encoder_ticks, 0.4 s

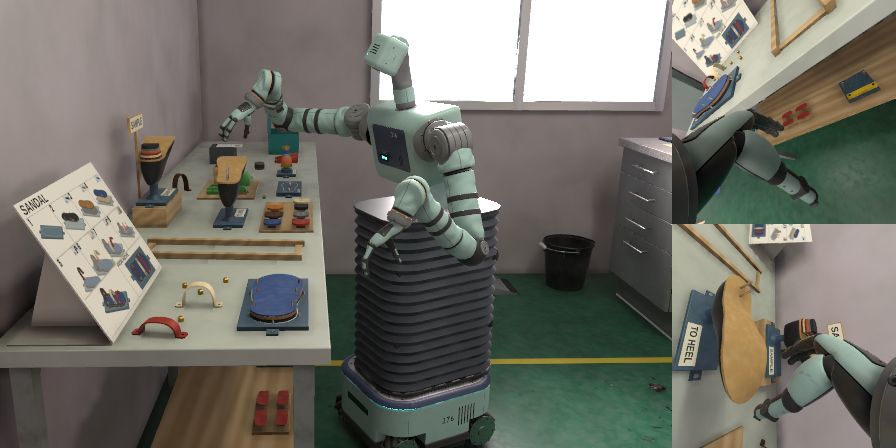R joints 68 73 -20 119 104 -122 64, 529 -294 244, 13 -35 -93, 94 33 1, 71, tips 13 -2 105, 18 81 106, 3 81 105. L joints 6 19 27 138 80 -134 48, 367 359 -12, -13 0 -99, -99 0 13, 81, tips 13 10 103, 18 -89 104, 3 -90 105. Torso joints 166. Base. Camera 1220 1746 548, -44 -86 -27, -89 46 1
2816,2877,1819,3405,3230,664,2777,71,13,-2,105,18,81,106,3,81,105,2118,2267,2350,3615,2961,520,2599,81,13,10,103,18,-89,104,3,-90,105,166,0,0,2048

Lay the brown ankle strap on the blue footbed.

2631,2891,2024,3301,3156,785,2423,71,13,-3,105,18,81,106,4,80,105,2118,2265,2349,3613,2958,521,2597,81,13,10,103,18,-89,104,3,-90,105,166,0,0,2048
